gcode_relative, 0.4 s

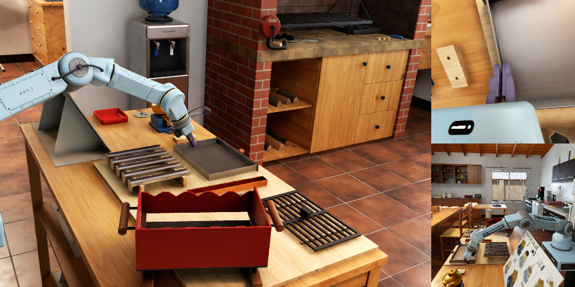R 824 158 31, 48 1 -88, 1 -100 -1, 2. Base. Camera 129 -1180 657, 47 80 -38, 87 -49 4

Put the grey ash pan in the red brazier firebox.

G91 G1 X-8.3 Y-5.2 Z0.3 A-0.2 B0.1 C5.4 S0.0
